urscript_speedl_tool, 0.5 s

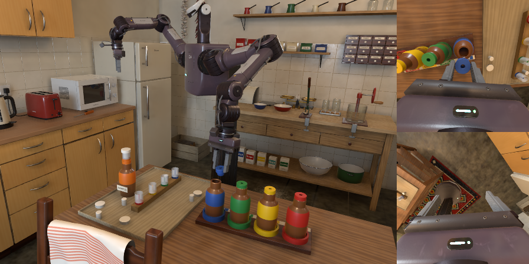R -495 151 1776, 0 100 0, -33 0 94, 110. L 95 431 957, -9 99 -11, -78 0 63, 37. Base. Camera 646, 1 29 96, 100 -3 0

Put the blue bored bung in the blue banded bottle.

speedl(in_tool([0.001, -0.001, 0.000, 0.00, 0.00, 0.00]), a=5) # right
rq_move(0) # right
speedl(in_tool([0.044, 0.003, 0.033, 0.00, 0.00, 0.00]), a=5) # left
rq_move(188) # left
set_base([0.000, 0.000, 0.000])
